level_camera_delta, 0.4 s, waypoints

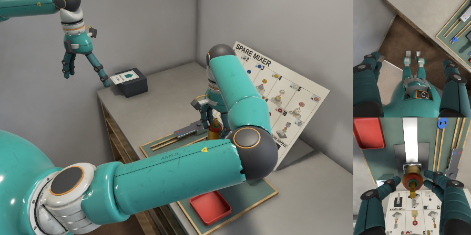R 104 554 637, 0 100 0, -50 0 87, 48, tips 0 -33 146, 12 32 147, -12 32 147. L -290 433 754, 0 100 0, 89 0 -45, 126, tips 0 75 145, 12 -74 147, -12 -74 147. Base. Camera 714, -2 62 78, 100 3 0

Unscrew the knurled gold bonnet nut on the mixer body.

R500500500500500500489t500505500i500495500m500495500 L500500500 B500500500
